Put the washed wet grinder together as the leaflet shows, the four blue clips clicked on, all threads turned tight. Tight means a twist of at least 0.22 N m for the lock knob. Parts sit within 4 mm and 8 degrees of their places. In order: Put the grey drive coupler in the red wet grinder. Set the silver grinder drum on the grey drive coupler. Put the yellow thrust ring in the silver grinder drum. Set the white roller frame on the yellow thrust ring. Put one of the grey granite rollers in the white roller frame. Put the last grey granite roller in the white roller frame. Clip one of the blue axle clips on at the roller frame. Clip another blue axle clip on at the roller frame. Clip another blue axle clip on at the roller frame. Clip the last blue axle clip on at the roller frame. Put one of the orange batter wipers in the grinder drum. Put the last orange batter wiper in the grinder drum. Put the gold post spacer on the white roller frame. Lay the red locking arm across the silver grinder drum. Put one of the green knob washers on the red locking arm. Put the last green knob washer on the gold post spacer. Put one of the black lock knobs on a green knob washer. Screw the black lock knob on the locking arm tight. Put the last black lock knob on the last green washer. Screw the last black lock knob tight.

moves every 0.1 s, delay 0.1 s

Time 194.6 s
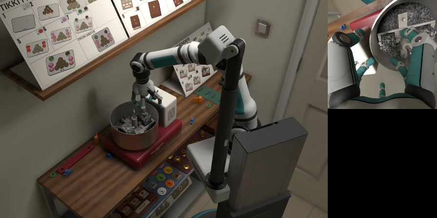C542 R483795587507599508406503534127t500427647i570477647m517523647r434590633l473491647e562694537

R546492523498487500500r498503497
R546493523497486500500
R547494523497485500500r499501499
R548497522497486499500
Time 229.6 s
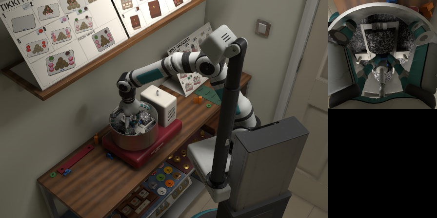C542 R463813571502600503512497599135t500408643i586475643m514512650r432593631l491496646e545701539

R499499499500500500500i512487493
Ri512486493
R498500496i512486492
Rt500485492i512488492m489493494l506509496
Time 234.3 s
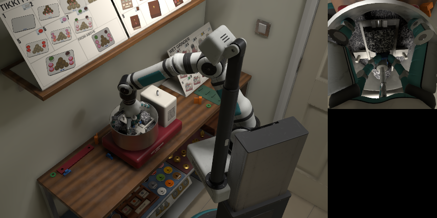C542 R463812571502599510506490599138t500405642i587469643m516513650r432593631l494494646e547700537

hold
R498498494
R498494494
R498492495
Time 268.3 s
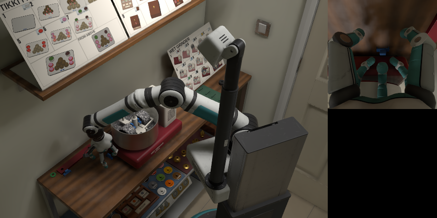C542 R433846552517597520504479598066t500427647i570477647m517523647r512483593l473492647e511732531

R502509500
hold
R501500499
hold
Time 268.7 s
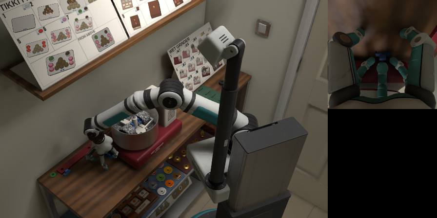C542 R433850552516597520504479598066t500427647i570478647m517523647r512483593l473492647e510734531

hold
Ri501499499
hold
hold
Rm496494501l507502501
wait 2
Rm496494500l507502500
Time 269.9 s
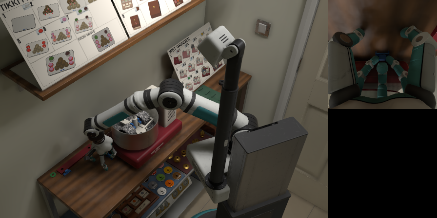C542 R433850552516597520504479598058t500427647i570477646m510514648r512483593l484495648e510734531

Rm493492497l510504496
Rm492492496l511505495
hold
hold
R501489500
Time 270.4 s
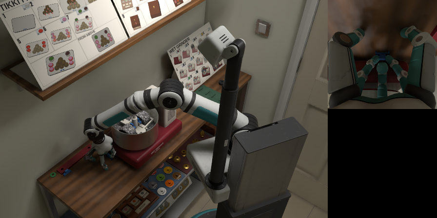C542 R433850552516597520504479598057t500427647i570477646m510512649r512483593l486494649e510734531

R502477499
R502465497
R504458493500499500500
R509453487
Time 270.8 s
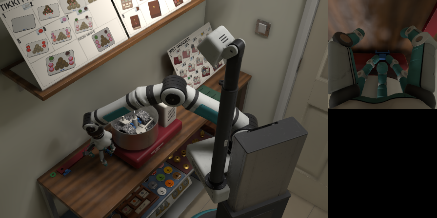C542 R434839551516597520504479598057t500427647i570477646m510512650r512483593l487494649e512730531

R514452481500499499500
R519452479
R523453480500499500500
R528455483500499500500
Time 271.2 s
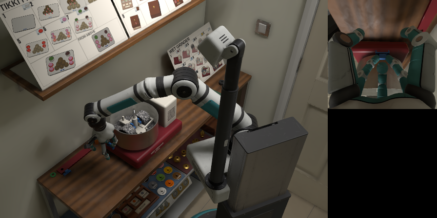C542 R439821544516597520502479598057t500427647i571477646m510512650r512483593l487494649e522717527

R532456486500499499500
R535458493500499499500
R538462503
R539468517500499499500
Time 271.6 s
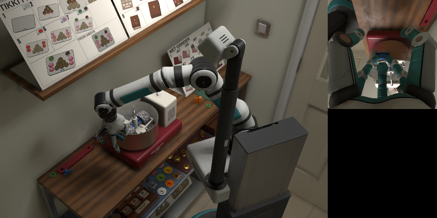C542 R452802538515597521500479598057t500427647i571477646m510512650r512483593l487494649e538704524

R536474530
R531479540500499499500
R527483545500498500500
R523486548500498500500
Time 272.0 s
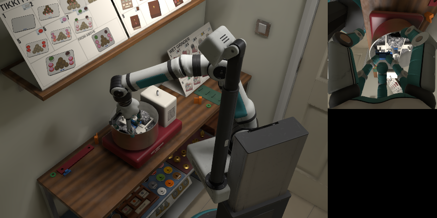C542 R469789552515597521498479598057t500427647i571477646m510512650r512483593l487494649e554695527

R519488551500498499500
R515492553500498499500
R511498553501498500500
R509508550501498500500
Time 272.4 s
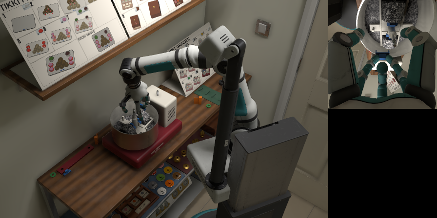C542 R476785575514597521495480598057t500427647i571477646m510512650r512483593l487494649e560693532

R507516545
R504524531501499500500
R502529516
R502529505
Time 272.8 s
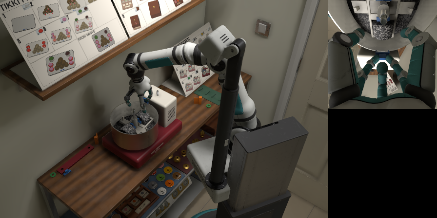C542 R478794592514597521493480598057t500427647i571477646m510512650r512483593l487494649e556696538

R502526500
R502522498
R501518499
R501513499
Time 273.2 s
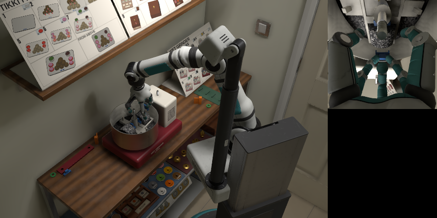C542 R478804592514597522493479598057t500427647i571477646m510512650r512483593l487494649e552698540

R501508499
hold
hold
R502499500
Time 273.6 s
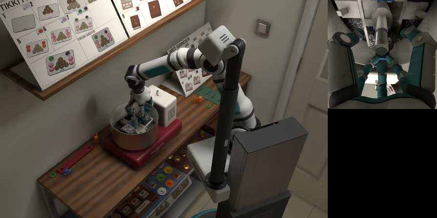C542 R478808592514597522493479598057t500427647i571477646m510512650r512483593l487494649e550699541

hold
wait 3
R502499499
R503500499
R503501499
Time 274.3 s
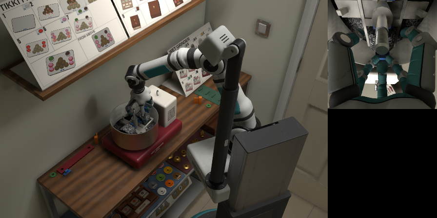C542 R478808592514597522493479598057t500427647i571477646m510512650r512483593l487494649e551698541

R502503499
R502504499
R502504499
R501504500
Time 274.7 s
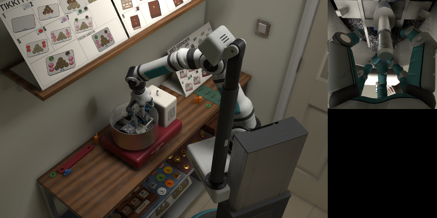C542 R479810592514597522493479598057t500427647i571477646m510512650r512483593l487494649e550699541

R501504500
R502504499
R502504499
R501504499
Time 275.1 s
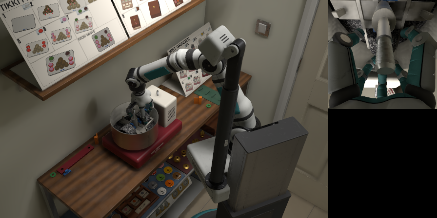C542 R479812592514597522493479598057t500427647i571477646m510512650r512483593l487494649e549699541

R501504500
R501504500
R502506499
R502507499
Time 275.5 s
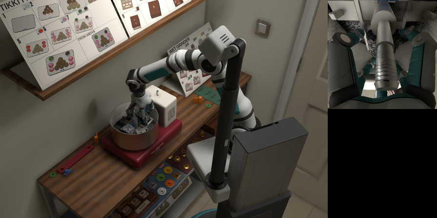C542 R478814592514597522493479597057t500427647i571477646m510512650r512483593l487494649e549700542

R502508499
R502510500
R502511500
R501500500500500500500
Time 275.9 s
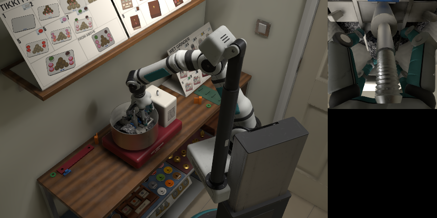C542 R478814592514596522493478597057t500427647i571477646m509512649r512483593l487495649e548700542

hold
hold
R502500500
hold
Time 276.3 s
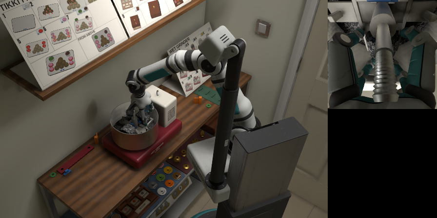C542 R478814592514596523493478597057t500427647i571477646m510512650r512483593l487495649e548700542

hold
R503500500499500500500
R503498500
R502496499
hold
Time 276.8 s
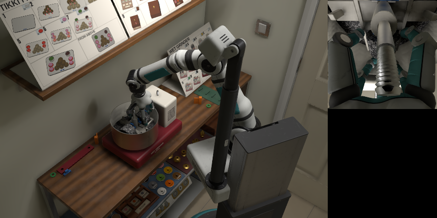C542 R479814592514597522493479598057t500427647i571477646m511512650r512483593l487494649e549700542

hold
hold
R503498499500503500500
R505498497500505500500
R505499496500506500500
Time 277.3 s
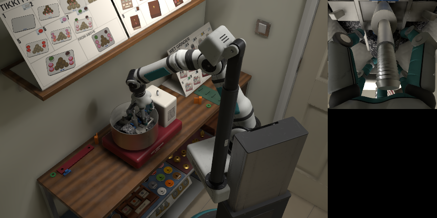C542 R479813592514597522495479598058t500427647i571477646m511512650r512483593l487494649e549699542

R505499496500506500500
R504499498500504500500
R503499499500502500500
R502499499
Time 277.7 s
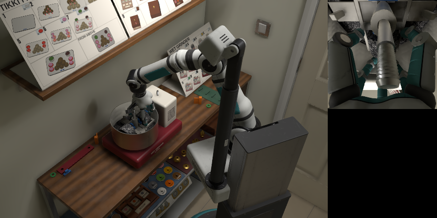C542 R480813591516597520502479598058t500427647i571477646m511512650r512483593l488494649e549699541

hold
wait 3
Rm501508500l493498500
Rm499509500
Rm498510500
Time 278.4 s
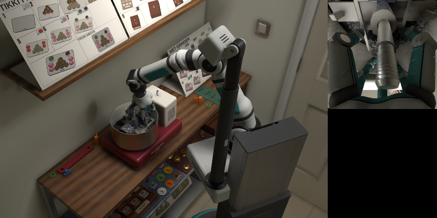C542 R480813591516597520503479598059t500427647i571477646m512515650r512483593l486494648e549699541

Rm500509500
Rm503506500l501500501
Rm506504500
Rm508502499
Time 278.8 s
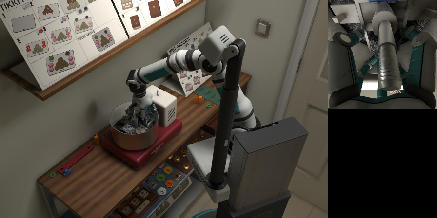C542 R480813591516597520503479598063t500427647i571477646m512522649r512483593l481493649e549699541

Rm508498499l502500500
Rm503494497
Rm496491496
Rm492494497l500501499
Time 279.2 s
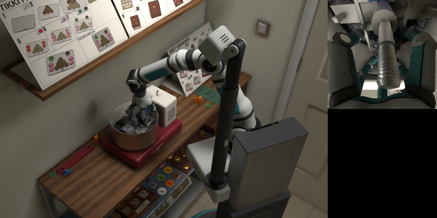C542 R480813591516597520503479598064t500427647i571477646m519518647r512483593l483493650e549699541

Rm493499500l499501499
Rm491501501
R502497499m490503501
R502489499m491504501
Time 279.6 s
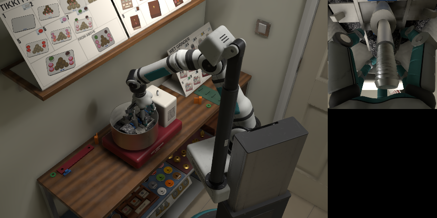C542 R480813591516597520503479598060t500427647i571477646m511516647r512483593l483494649e549699541

R502480499m494502499
R501473500m501499498
R501470500m507498499l499500499
R502469499m507498500
